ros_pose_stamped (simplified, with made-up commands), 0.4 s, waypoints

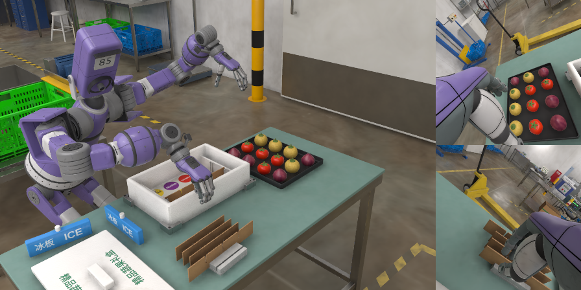R 630 -123 125, 11 -3 -99, 97 -23 12, 14, tips 15 33 124, 21 61 125, 4 61 126, -12 62 122. L 480 392 303, 0 0 -100, -100 0 0, 96, tips 15 12 123, 21 -106 124, 4 -106 125, -13 -107 122. Base. Camera 1219 -1127 905, -42 79 -46, 89 45 -4
right_pose: {position: {x: 0.6300, y: -0.1225, z: 0.1254}, orientation: {x: 0.784, y: 0.618, z: 0.035, w: 0.047}}
right_gripper: {position: 0.0137}
right_thumb: {thumb_x: 0.0152, thumb_y: 0.0328, thumb_z: 0.1240}
right_index: {index_x: 0.0211, index_y: 0.0614, index_z: 0.1255}
right_middle: {middle_x: 0.0044, middle_y: 0.0614, middle_z: 0.1255}
right_ring: {ring_x: -0.0120, ring_y: 0.0621, ring_z: 0.1216}
left_pose: {position: {x: 0.4800, y: 0.3920, z: 0.3026}, orientation: {x: -0.707, y: 0.707, z: 0.000, w: 0.000}}
left_gripper: {position: 0.0960}
left_thumb: {thumb_x: 0.0150, thumb_y: 0.0120, thumb_z: 0.1231}
left_index: {index_x: 0.0211, index_y: -0.1057, index_z: 0.1242}
left_middle: {middle_x: 0.0040, middle_y: -0.1062, middle_z: 0.1253}
left_ring: {ring_x: -0.0125, ring_y: -0.1069, ring_z: 0.1215}
base: {forward: 0.0000, left: 0.0000, turn_left: 0.000}

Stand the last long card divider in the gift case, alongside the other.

right_pose: {position: {x: 0.7380, y: -0.2412, z: 0.1026}, orientation: {x: 0.787, y: 0.613, z: 0.040, w: 0.054}}
right_thumb: {thumb_x: 0.0152, thumb_y: 0.0322, thumb_z: 0.1240}
right_index: {index_x: 0.0215, index_y: 0.0620, index_z: 0.1256}
right_middle: {middle_x: 0.0045, middle_y: 0.0615, middle_z: 0.1256}
left_pose: {position: {x: 0.4803, y: 0.3916, z: 0.3025}, orientation: {x: -0.707, y: 0.707, z: 0.000, w: 0.000}}
